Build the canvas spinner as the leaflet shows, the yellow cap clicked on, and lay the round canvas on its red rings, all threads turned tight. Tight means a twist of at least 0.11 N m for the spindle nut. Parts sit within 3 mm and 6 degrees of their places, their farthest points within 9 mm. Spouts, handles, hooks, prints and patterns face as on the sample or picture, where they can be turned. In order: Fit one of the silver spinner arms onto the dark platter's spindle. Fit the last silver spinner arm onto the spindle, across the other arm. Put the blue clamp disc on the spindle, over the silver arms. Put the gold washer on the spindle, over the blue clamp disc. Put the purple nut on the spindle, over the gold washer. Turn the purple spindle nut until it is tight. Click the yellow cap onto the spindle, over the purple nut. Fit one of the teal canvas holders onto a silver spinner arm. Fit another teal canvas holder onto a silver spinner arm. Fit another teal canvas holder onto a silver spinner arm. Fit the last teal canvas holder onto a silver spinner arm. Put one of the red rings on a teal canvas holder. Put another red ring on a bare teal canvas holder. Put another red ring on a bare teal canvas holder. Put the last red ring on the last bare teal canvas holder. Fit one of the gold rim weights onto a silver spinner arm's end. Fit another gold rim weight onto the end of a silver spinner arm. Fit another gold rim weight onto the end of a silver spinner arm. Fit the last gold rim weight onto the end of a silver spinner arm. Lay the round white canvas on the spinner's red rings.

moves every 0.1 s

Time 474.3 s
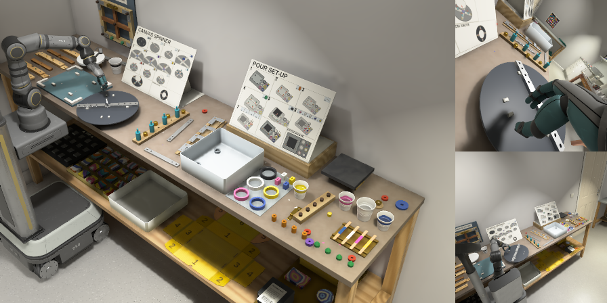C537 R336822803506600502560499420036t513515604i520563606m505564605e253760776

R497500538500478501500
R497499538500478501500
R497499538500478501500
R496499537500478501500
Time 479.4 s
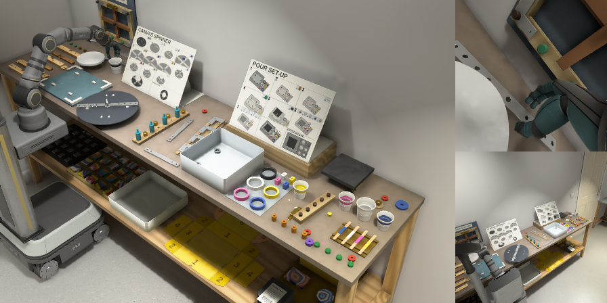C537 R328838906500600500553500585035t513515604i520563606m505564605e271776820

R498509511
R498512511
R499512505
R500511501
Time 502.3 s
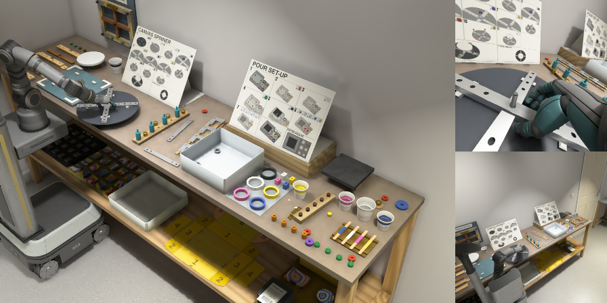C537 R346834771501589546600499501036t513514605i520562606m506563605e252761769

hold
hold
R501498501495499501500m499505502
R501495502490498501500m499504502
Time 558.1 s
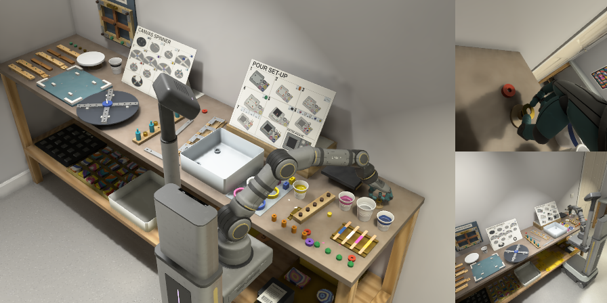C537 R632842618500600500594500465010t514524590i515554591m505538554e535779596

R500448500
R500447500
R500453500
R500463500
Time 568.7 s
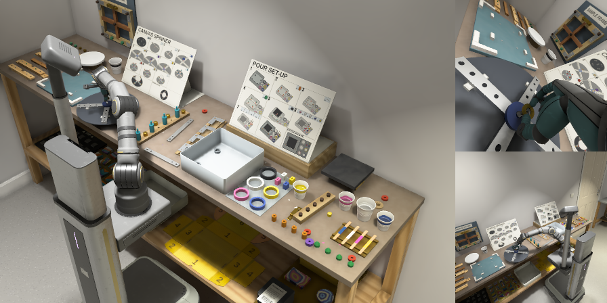C537 R346827778500600499494501600010t515523591i515554592m505538554e388778684

hold
R501506500
R501512500
R501515500
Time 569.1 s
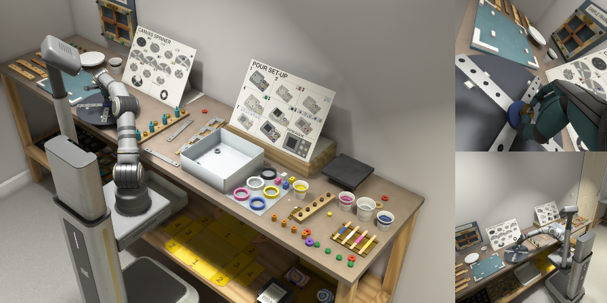C537 R346830778500600499494501600010t515523591i515554592m505538554e388778684

R501512499
R501507499
hold
hold
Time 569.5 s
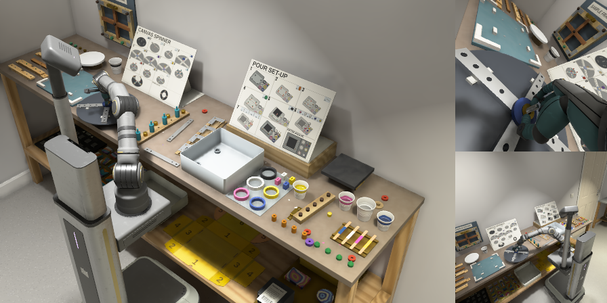C537 R346832778500600499494501600010t515523591i515554592m505538554e388778684

hold
Rt500502499i500496499
Rt500501500i500499500
Rt500499500i500501500
Rt500498500
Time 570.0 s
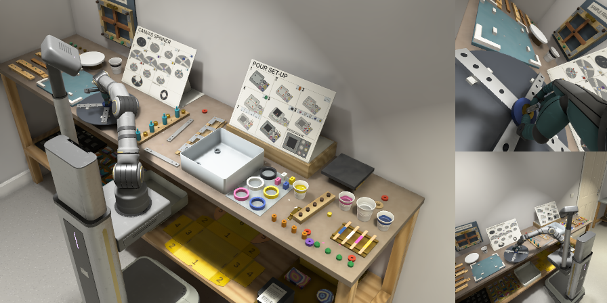C537 R346832778500600499494501600011t515523591i515555592m505538554e388778684

Rt500497500i500502500
Rt499495500i499506500m500499504
Rm500500505
Rm500500505
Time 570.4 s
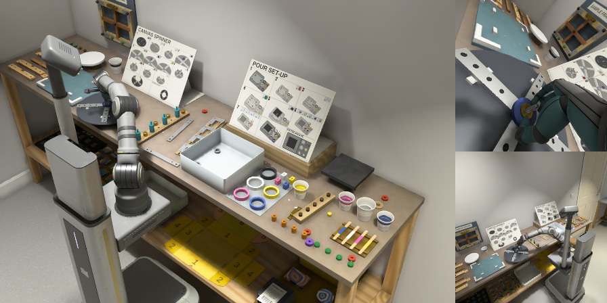C537 R346832778500600499494501600017t514518591i514559592m505537557e388778684

Rm500500504
Rm500499503
hold
Rm500500501
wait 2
R501488500
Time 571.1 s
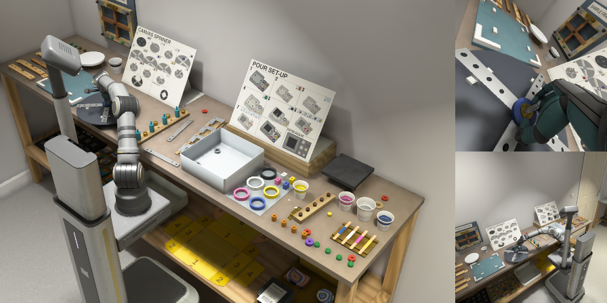C537 R346832778500600499494501600019t514517591i514561592m505537562e388778684

R501476500
R501464500
R500461499
R500465499
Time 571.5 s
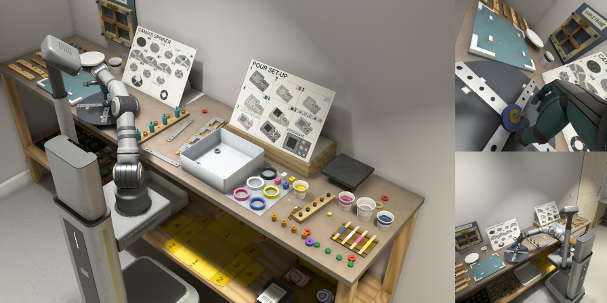C537 R346822778500600500494500600019t514517591i514561592m505537562e388777683

R501474499
R501486500
R501494500
hold
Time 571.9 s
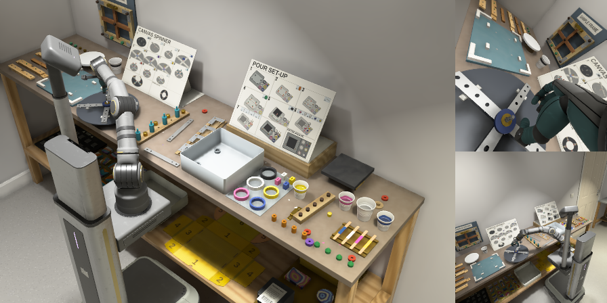C537 R346815778500600499494501600019t514517591i514561592m505537562e387778684

hold
hold
B499497500
B498488500
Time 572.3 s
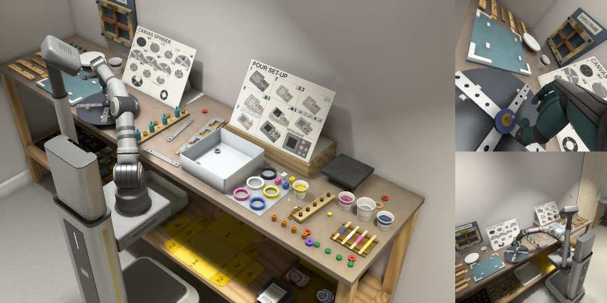C537 R346815778500600499494501600019t514517591i514561592m505537562e387778683

B496475500
B493462500
B491452500
B489444500
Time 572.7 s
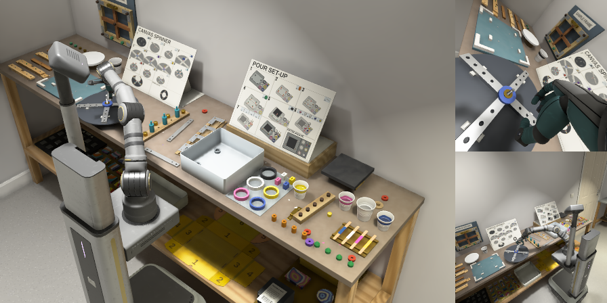C537 R355815767500600499494501600019t514517591i514561592m505537562e397777671

B489439500
B488437500
B489439500
B489443499
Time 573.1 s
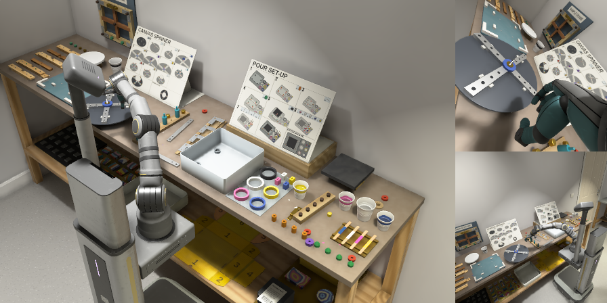C537 R374815743500600500494500600019t514517591i514561592m505537562e413778651

B491450499
R501500500 B492459500
B495471500
B497485500
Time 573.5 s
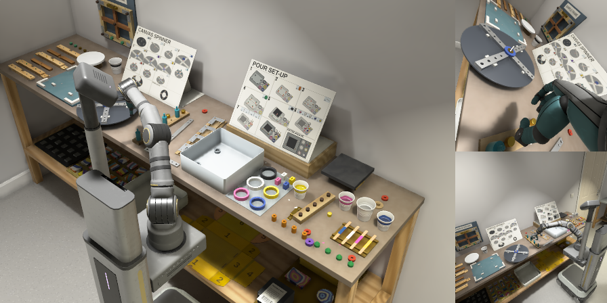C537 R385815731500600500495500600019t514517591i514561592m505537562e425778637

hold
hold
hold
hold
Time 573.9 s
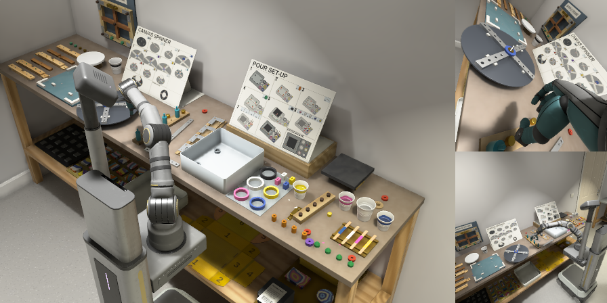C537 R385815731500600499494501600019t514517591i514561592m505537562e425778636

hold
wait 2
Rt500499503i500504504m500500504
Rt500491510i501512511m499504519
Rt500481513i503521512m499524537
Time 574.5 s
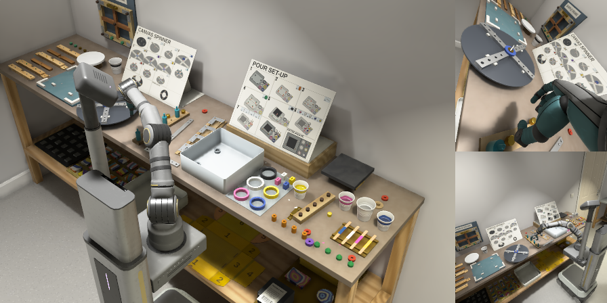C537 R385815731500600499494501600024t514515595i514566598m505536569e425778636

Rt501476509i503520508m499545537
Rt499481503i505514502m501544522
Rm502531505
Ri503503499m501515499
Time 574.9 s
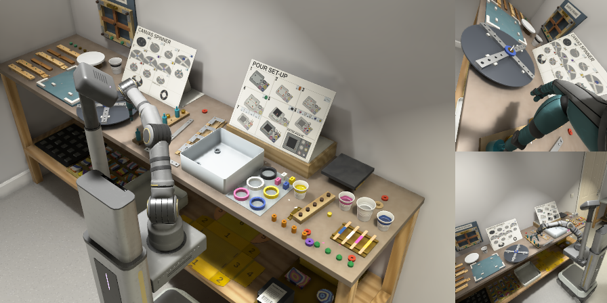C537 R385815731500600499494501600081t513490604i519588605m505586605e425778636

hold
Rm500502500
R504497497t499508501i500496500m500495500
R513491489500501500500t499514501i500491500m500489500
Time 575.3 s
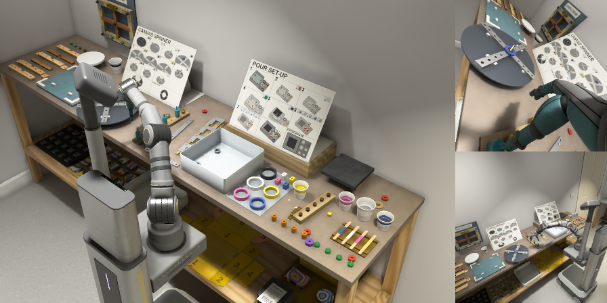C537 R385815730500600499495501600078t513494604i520584606m505586605e426777636

R524486478500503500500t500515501i500490500m500487500
R536488466500505500500t500512500m500487500
R544494458500506500500t500511500i500492499m500488500
R549500455500506500500t500506500i500490500m500493501
